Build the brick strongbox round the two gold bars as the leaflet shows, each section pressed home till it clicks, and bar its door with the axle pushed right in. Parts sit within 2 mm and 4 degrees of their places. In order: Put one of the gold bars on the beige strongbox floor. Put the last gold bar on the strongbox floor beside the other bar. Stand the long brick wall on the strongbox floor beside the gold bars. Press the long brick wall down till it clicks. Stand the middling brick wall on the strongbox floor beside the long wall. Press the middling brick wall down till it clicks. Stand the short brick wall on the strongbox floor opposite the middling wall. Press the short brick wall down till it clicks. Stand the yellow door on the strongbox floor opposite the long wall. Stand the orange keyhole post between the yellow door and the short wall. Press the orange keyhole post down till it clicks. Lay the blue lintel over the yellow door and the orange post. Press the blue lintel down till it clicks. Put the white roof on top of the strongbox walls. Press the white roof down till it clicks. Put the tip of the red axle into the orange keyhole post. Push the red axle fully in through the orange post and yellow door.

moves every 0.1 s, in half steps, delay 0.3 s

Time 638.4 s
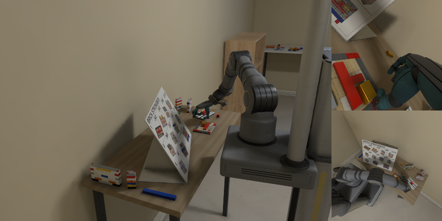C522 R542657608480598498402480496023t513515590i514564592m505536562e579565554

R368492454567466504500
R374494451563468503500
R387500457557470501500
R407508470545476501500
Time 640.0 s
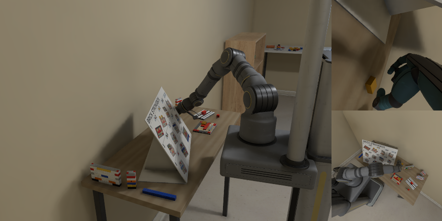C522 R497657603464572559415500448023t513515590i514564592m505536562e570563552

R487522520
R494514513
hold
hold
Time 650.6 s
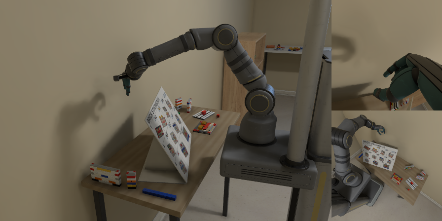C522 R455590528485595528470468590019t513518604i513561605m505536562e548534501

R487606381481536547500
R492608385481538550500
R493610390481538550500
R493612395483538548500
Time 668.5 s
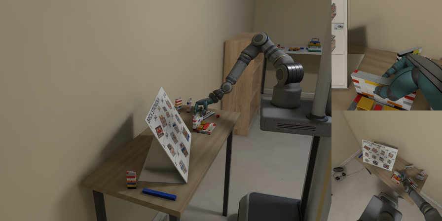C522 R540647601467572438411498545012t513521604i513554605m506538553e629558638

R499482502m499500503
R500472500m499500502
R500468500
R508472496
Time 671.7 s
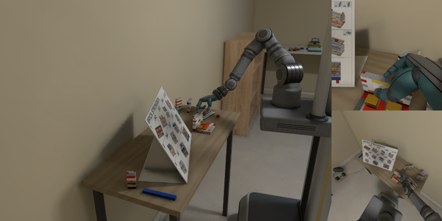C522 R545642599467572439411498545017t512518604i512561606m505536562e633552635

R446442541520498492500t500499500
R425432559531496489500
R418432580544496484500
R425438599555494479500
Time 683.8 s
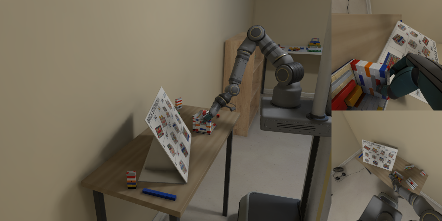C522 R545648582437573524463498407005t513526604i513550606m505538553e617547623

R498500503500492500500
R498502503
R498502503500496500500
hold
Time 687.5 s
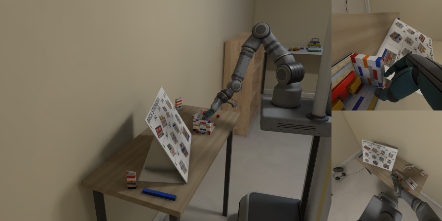C522 R548644586436572526460497408018t512519604i511562605m506537562e623545625

R501530510i503494500
R502530508i503493500
R499528504
R497518501i503491499
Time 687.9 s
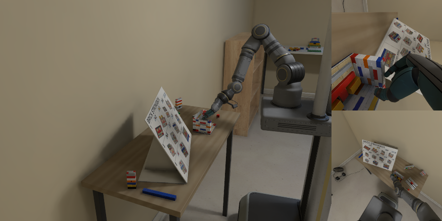C522 R548644587434571525460494409018t512519604i511563605m506537562e623546627

R497506501i504490499
R497494501i504489499
R497484501
R500484500i503492500
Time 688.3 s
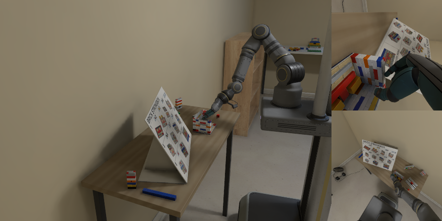C522 R548644587435572524460494409019t512519604i511563605m506537562e623546626

Ri501496500
R500494500i499504501
Ri498506500
Ri498506500
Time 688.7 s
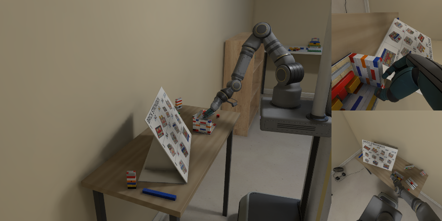C522 R547643587437573526460497409014t512519604i515554605m506537562e624543624

hold
R494492508497504498500t500498500i499503500
R488482521488512497500
R477476542477524495500
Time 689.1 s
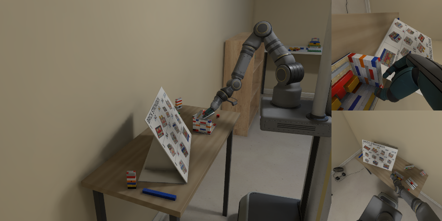C522 R548642586437573526460498409016t512519604i513558605m506537562e624542623

R467480562466536494500
R457486580458546491500
R453490593451552491500
R452494602449556490500
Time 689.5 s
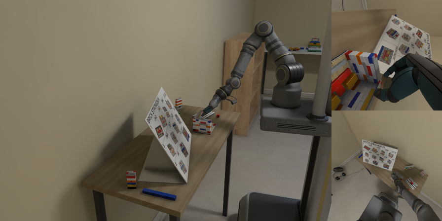C522 R545640590441577525452492412019t512518604i512561605m506537562e628543626

R453496608449556490500
R453498611451556491500
R453500615449556490500
R455502619449556490500
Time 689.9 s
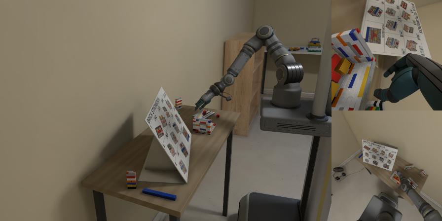C522 R538638605452586519429475434019t512518604i512561605m506537562e633552635

R457502623449556490500
R461502625451556491500
R461504628449556490500
R465504630449556490500
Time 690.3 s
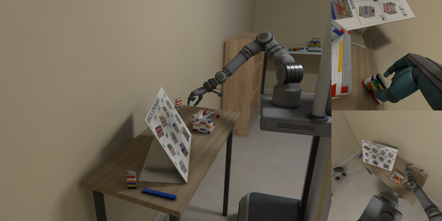C522 R532638621460591509413466464019t512518604i512561605m506537562e635558640

R467502629449556490500
R474500627451556491500
R481498624451556491500
R487498621451554491500
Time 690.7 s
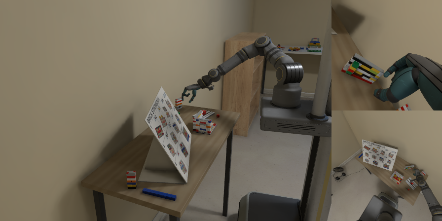C522 R526639641466594493406466503019t512518604i512561605m506537562e633564642

R492494617452554490500
R497494606455550492500
R500498591459546492500
R498506568468536494500
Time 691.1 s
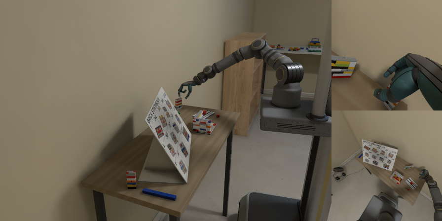C522 R522639661467591476411478540019t512518604i512561605m506537562e628568642

R493516543479526496500
R491518521488516497500
R494514508
hold
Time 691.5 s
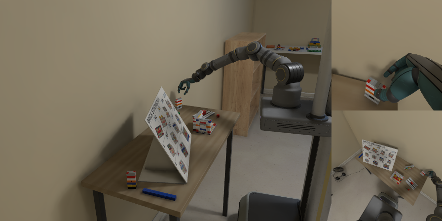C522 R522639676463586464424495565019t512518604i512561605m506537562e622571640

hold
hold
R492514494
R484528487
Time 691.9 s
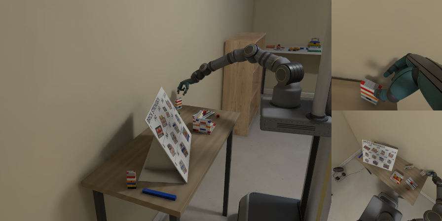C522 R520641679462584461429500571019t512518604i512561605m506537562e619573639

R480538482
R480540482
R484536485
R487528487
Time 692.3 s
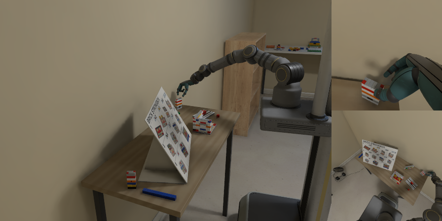C522 R519645677462584462429500571019t512518604i512561605m506537562e617576639

hold
hold
R498502499
hold
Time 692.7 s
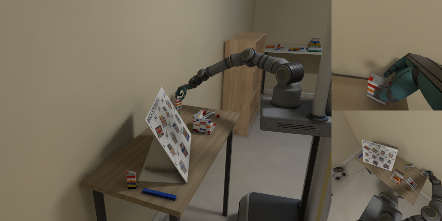C522 R516649675462584462429500571019t512518604i512561605m506537562e615578639

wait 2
Rt500505500i500496500
hold
Ri500496500
Rt500504500i500496500
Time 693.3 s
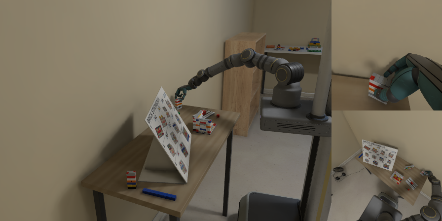C522 R516650675462584462429500571019t512518604i512561605m506537562e615579638

Rt500504500i500496500
Ri500496500
Rt500503500i500496500
Rt500504500i500496500
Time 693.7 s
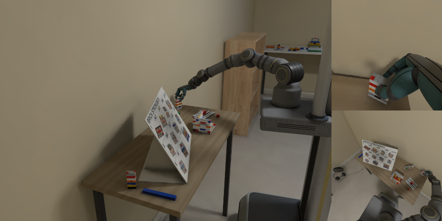C522 R516650675462584462429500571012t512523604i513557605m506537562e615579638

Ri500496500
Rt500501500i500498500
Rt501505498i501495498m500500499
Rt501509497i501491497m500500497
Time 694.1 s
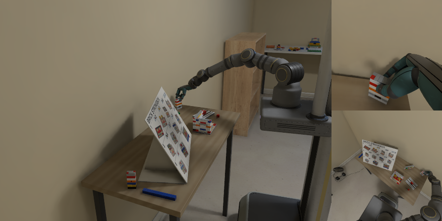C522 R516650675462584462429500571006t512526604i513552605m506537562e615579638

R506486499499502502500t501510497i501490497
R516462498499508502500t501510497i502490497m500500497
R542440491500524500500t501510497m500500497
R578434484500544500500
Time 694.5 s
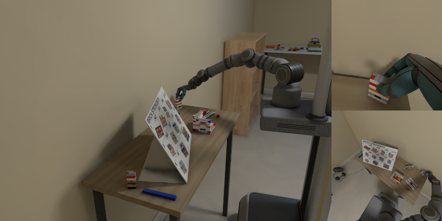C522 R516650675462584462429500571004t513527604i513551605m506537560e615579638

R610444467500562500500m500500497
R632460448498574499500
R639476427498578499500e512356388
R636488410498578499500m500500498e502384381
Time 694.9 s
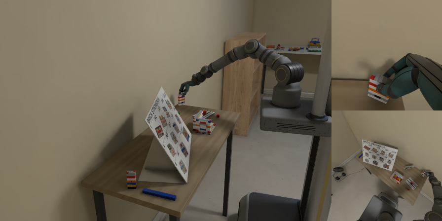C522 R523641673456584468441500580004t513527604i514551605m506537557e619567638

R624500392501576498500e495412387
R606506376501572498500
R585510360501566496500m500501498
R562508347501560496500
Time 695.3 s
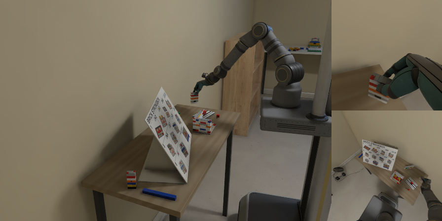C522 R546637660445583491484500599004t513527604i514551605m506537554e623539618

R542508338501552496500
R520506336499546497500
R504510345499540497500
R490520362499532497500
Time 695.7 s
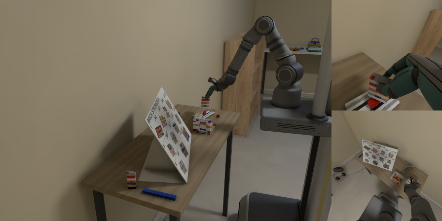C522 R557638637445583511519500598005t513527604i514551605m506538552e619533604

R485530392498524496500
R482538429498516499500e441544495
R485534461498508499500
R490522482
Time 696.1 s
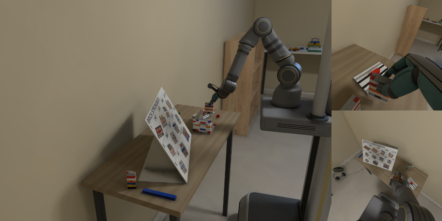C522 R558640617449583521537499593005t513527604i514551605m506538552e613535598

hold
hold
hold
R499500502
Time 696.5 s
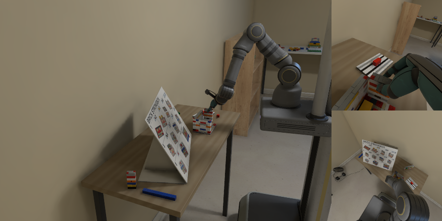C522 R556645610451584523541500591005t513527604i514551605m506538552e605541597

Rt502510497
hold
R499500502
hold
hold
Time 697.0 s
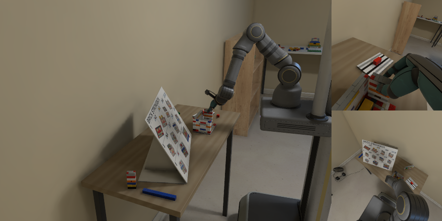C522 R556645610451584523541500591005t513527604i514551605m506538552e605541598

R493504500501504498500
R488508497503508495500
R486510496
R489510495
R494508498501502498500
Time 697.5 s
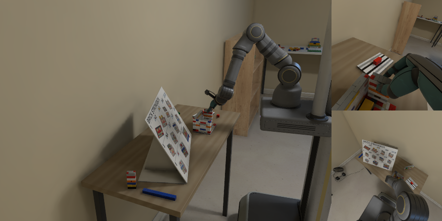C522 R555645610451584523542500591005t513527604i514551605m506538552e604542598

R494504501500500500500
R496502502500492500500
R498502503500488500500
R501500503500494500500
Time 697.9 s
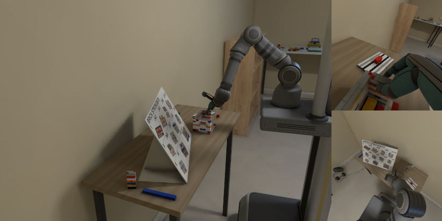C522 R553647609453585526544497590005t513527604i514551605m506538552e601545597

R501500503500506500500
R500500500500518500500
R502500497500520500500
R504500498500508500500
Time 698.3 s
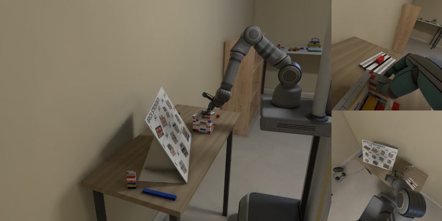C522 R553647609452585524541497591005t513527604i514551605m506538552e602545597

R503500499500494500500
R503500502500484500500
R501500503500480500500
R498500503500492500500
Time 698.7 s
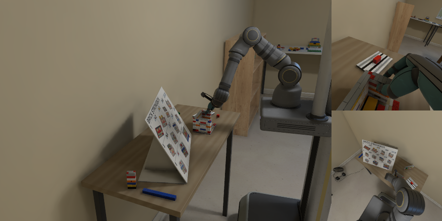C522 R553648609454585528548497588005t513527604i514551605m506538552e600546597

R496500502500506500500
R494500501500518500500
R496500499500520500500
R499500502500508500500
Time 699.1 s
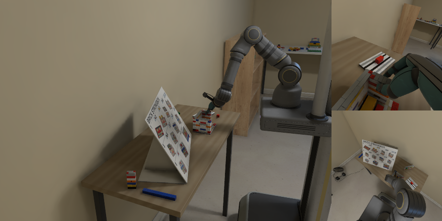C522 R553648609452585524541497591005t513527604i514551605m506538552e602544597

R501500503500494500500
R503500502500482500500
R504500501500480500500
R504500501500492500500
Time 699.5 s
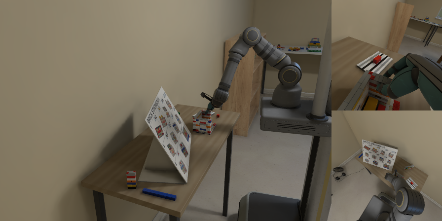C522 R553648609455585528548497587005t513527604i514551605m506538552e600546597

R503500499500506500500
R501500498500518500500
R498500499498518499500
R497500501498506499500
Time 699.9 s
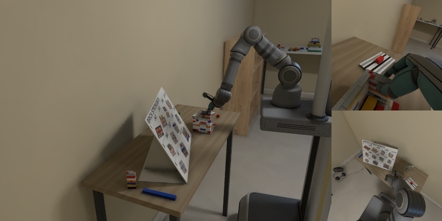C522 R553648609452584524541497591005t514527604i514551605m506538552e602544597

R498500503500490500500
R498502503500488500500
R501502503500494500500
hold
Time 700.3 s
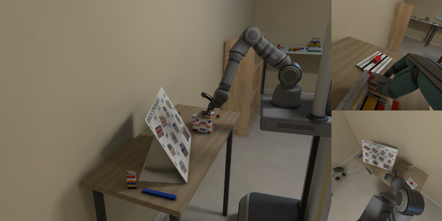C522 R553648609454585527547497588005t513527604i514551605m506538552e601545597

R499500502500502500500
hold
hold
hold
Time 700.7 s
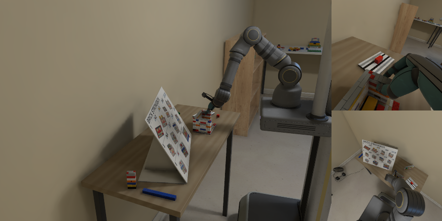C522 R553648609453585526544497590005t513527604i514551605m506538552e601545597

Rt501505499i500495499
Rt501500500i500499500
Rt500499500i500501500
Rt500498500i500501500
Rt500498500i500502500
Rt500497500i500503500
Rt500494500i500507500m500499504
Rt500495500m500498506
Rm500499507
Ri499501500m500500505
